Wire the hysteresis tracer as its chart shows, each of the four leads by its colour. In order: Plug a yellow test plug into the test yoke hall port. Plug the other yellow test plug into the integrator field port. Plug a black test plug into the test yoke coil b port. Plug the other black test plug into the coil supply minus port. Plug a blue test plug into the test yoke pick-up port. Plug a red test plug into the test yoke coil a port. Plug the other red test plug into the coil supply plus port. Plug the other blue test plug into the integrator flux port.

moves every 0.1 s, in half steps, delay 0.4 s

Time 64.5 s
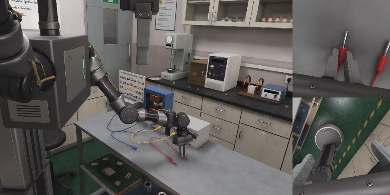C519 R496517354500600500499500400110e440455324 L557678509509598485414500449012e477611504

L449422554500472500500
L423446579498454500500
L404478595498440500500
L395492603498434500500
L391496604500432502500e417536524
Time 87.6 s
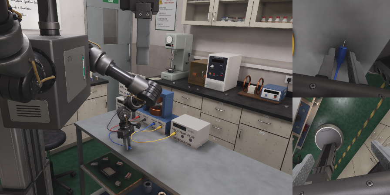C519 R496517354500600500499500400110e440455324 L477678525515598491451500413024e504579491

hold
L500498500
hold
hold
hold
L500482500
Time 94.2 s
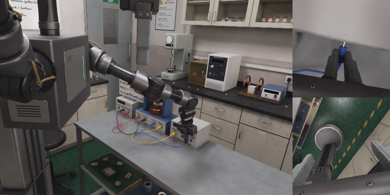C519 R496517354500600500499500400110e440455324 L566667530513598513572500430012e508572495

L518502519
L521504525500502498500e492496577
L520504521e493498560
L515502517e494500532
Le495502519
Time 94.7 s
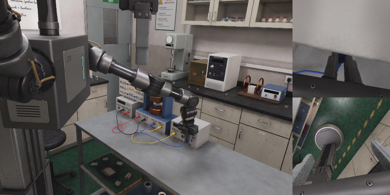C519 R496517353500600500499500400110e440455324 L568667531511599512572500430012e508571509

hold
hold
hold
L503506506e507498470
L498504500e512496445
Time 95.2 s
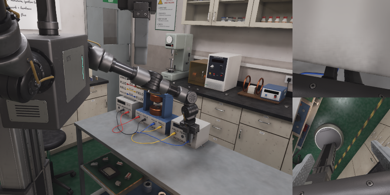C519 R495517354500600500499500400110e440455324 L570667533511599511571500430012e507571517

L500502500e509496451
hold
hold
L500502500
hold
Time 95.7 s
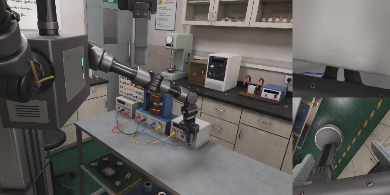C519 R496517354500600500499500400110e440455324 L570667533512599511571499430012e508570513

R500500500 L500502498500500500512
hold
hold
hold
L498500502
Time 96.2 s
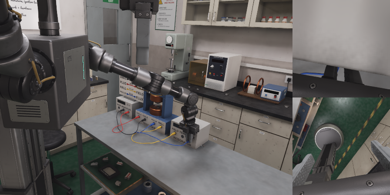C519 R496517354500600500499500400110e440455324 L570667533512599512571500430012e509570510

hold
L496492501
L495480497
L487458484500490500500
L472436471500474500500
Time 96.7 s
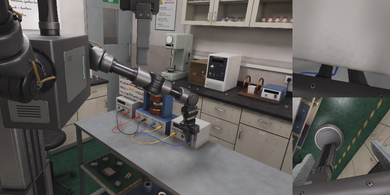C519 R496517354500600500499500400110e440455324 L570667533512599512571500430024e509570509

R500500498 L455424453500452500500e501460364
L440430442502430500500
L436444439500424502500
L441460446500430502500
L459472467500446500500e496450448
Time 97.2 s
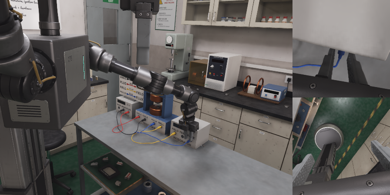C519 R496517354500600500499500400110e440455324 L567661531511599512576499435024e511566495

L474484478500464500500e510422478
L483490485500480502500e513420495
L490496488501492504500e509452502
hold
L500498498
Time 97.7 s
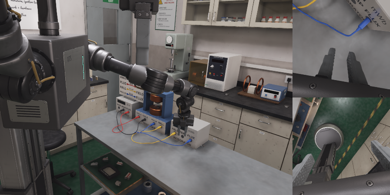C519 R496517354500600500499500400110e440455324 L554647518504599517599498487024e509552470

hold
hold
L498500502
hold
hold
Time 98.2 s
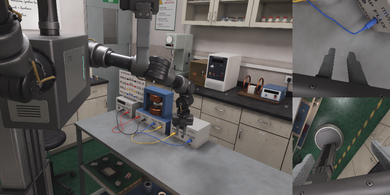C519 R496517354500600500499500400110e440455324 L552646516501599517600500492024e510545470

L500500500
hold
hold
hold
hold
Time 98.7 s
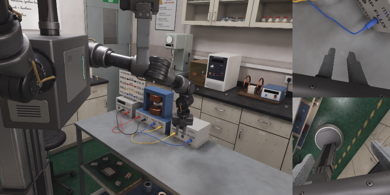C519 R496517354500600500499500400110e440455324 L552646516501599517600500492024e510546470

hold
hold
hold
hold
hold
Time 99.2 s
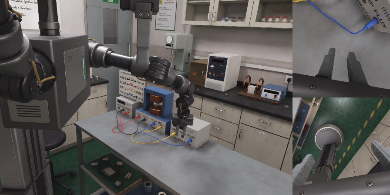C519 R496517354500600500499500400110e440455324 L552646516501599517600500492024e510546470

done
